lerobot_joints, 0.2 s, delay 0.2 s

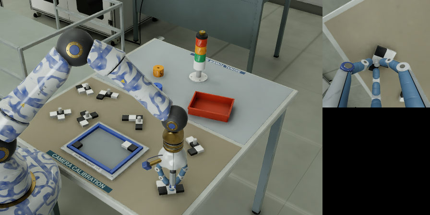R joints 12 42 -32 98 27 47 -103, 453 -285 40, -1 -1 -100, 68 73 -1, 20, tips 0 -18 146, 15 9 147, -15 9 147. Torso joints 497. Base. Camera -196 -884 985, 57 57 -60, 72 -70 2
{"j1.pos": 12.4, "j2.pos": 42.0, "j3.pos": -31.7, "j4.pos": 98.4, "j5.pos": 27.4, "j6.pos": 47.5, "j7.pos": -103.2, "grip.pos": 14, "thumb_x.pos": 0.0, "thumb_y.pos": -18.4, "thumb_z.pos": 146.5, "index_x.pos": 15.4, "index_y.pos": 8.9, "index_z.pos": 146.9, "middle_x.pos": -15.4, "middle_y.pos": 8.9, "middle_z.pos": 146.9, "t1.pos": 497.0, "forward.pos": 0.0, "left.pos": 0.0, "turn_left.pos": 0.0}

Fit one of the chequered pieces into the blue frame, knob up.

{"j1.pos": 12.9, "j2.pos": 42.8, "j3.pos": -31.1, "j4.pos": 98.6, "j5.pos": 27.8, "j6.pos": 46.4, "j7.pos": -103.5, "grip.pos": 0, "thumb_x.pos": 0.0, "thumb_y.pos": -10.6, "thumb_z.pos": 146.5, "index_x.pos": 8.1, "index_y.pos": 4.5, "index_z.pos": 146.1, "middle_x.pos": -8.0, "middle_y.pos": 4.4, "middle_z.pos": 146.0, "t1.pos": 497.0, "forward.pos": -0.1, "left.pos": -0.1, "turn_left.pos": 0.0}
